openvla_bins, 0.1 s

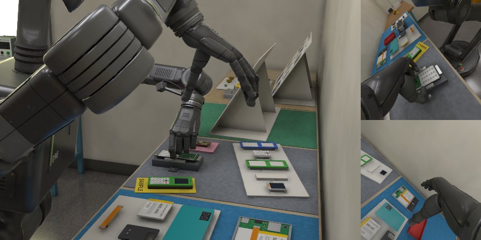R 70 -43 822, -2 95 30, 100 4 -6, 96, tips 15 -12 123, 21 106 124, 4 106 125, -13 107 122, -28 104 102. L -8 101 1245, -7 94 33, 28 -30 91, 30, tips 16 -16 107, 16 -78 108, 6 -44 74, -10 -40 65, -22 -40 58. Base. Camera 500, 2 -95 -30

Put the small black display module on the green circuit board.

128 128 128 128 128 128 255 128 128 128 128 128 128 128 128 128 128 128 128 128 128 128 128 126 127 128 127 127 81 128 128 128 128 128 128 128 128 128 128 128 128 128 128 128 128 128 128
